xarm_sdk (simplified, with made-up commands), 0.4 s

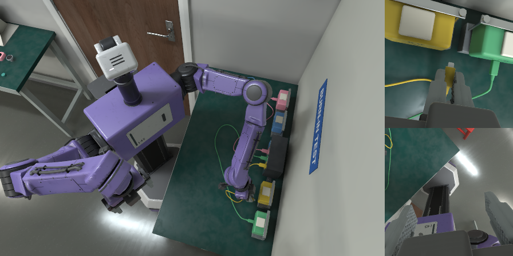R 377 -195 630, 0 0 -100, 0 -100 0, 94. L 559 166 110, 41 12 -90, 55 -83 13, 12. Base. Camera 625 -149 1381, -35 25 -90, 65 76 -5
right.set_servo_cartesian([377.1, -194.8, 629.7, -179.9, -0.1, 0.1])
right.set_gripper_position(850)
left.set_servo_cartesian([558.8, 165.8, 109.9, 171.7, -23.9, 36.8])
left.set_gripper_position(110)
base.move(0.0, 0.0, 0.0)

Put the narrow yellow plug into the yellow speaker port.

right.set_servo_cartesian([377.1, -195.0, 629.7, -179.9, -0.1, 0.1])
left.set_servo_cartesian([542.2, 198.0, 85.2, 177.5, -24.2, 34.4])
left.set_gripper_position(0)
base.move(0.3, 0.0, 0.0)
